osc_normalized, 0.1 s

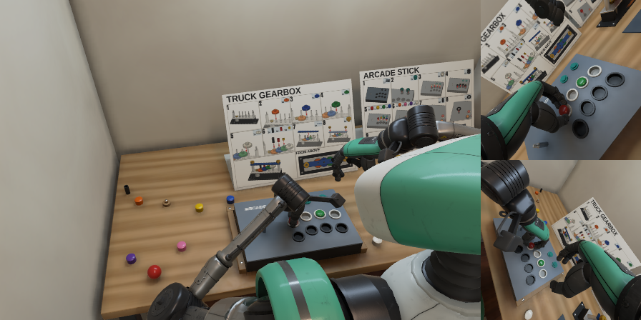R 419 -57 206, 1 0 -100, 79 61 1, 45, tips 15 17 124, 24 76 126, 6 77 125, -10 40 66, -21 39 60. L 444 69 68, 0 1 -100, -94 35 0, 17, tips 15 -31 124, 24 -63 125, 6 -64 125, -10 -43 56, -22 -42 51. Base. Camera -159 308 789, 77 -13 -63, -18 -98 -2

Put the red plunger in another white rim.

[0.000, 0.000, 0.000, 0.000, 0.000, 0.000, 0.06, 0.000, 0.000, 0.000, 0.000, 0.000, 0.000, 0.000, 0.000, 0.000, 0.000, 0.000, 0.000, 0.000, 0.000, 0.000, 0.001, 0.002, -0.008, 0.000, 0.000, 0.000, 0.96, -0.004, 0.032, 0.007, 0.001, -0.019, 0.005, 0.001, -0.022, 0.006, 0.000, 0.000, 0.000, 0.000, 0.000, 0.000, 0.000, 0.000, 0.000]
